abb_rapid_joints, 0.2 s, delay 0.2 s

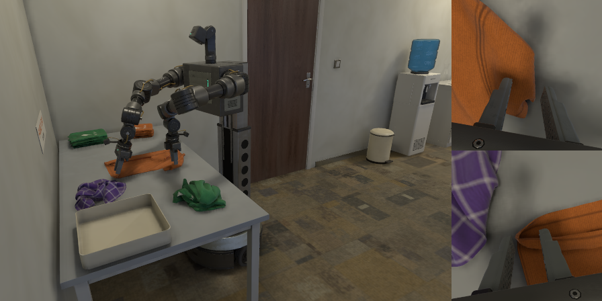R joints 86 -15 -120 43 -62 -5 -16, 670 2 827, 36 -11 -93, -18 -98 4, 30. L joints 88 14 -112 118 -68 -12 0, 393 97 827, -1 -5 -100, 20 98 -5, 35. Torso joints 732. Base. Camera 1129 1433 1454, -59 -72 -36, -77 64 -2
T_ROB_R: MoveAbsJ [85.5,-15.3,-120.1,43.5,-62.4,-4.6,-15.8], vmax, fine, tool0;
T_ROB_R: g_MoveTo 30.0;
T_ROB_L: MoveAbsJ [87.7,14.1,-111.7,117.7,-68.1,-12.0,-0.2], vmax, fine, tool0;
T_ROB_L: g_MoveTo 34.8;
Set_torso [732.2];
Set_base [0.0,0.0,0.0];

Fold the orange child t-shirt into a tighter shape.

T_ROB_R: MoveAbsJ [82.5,-18.5,-122.2,36.0,-61.2,-2.6,-18.3], vmax, fine, tool0;
T_ROB_L: MoveAbsJ [85.4,14.1,-112.8,116.8,-67.3,-14.4,-1.1], vmax, fine, tool0;
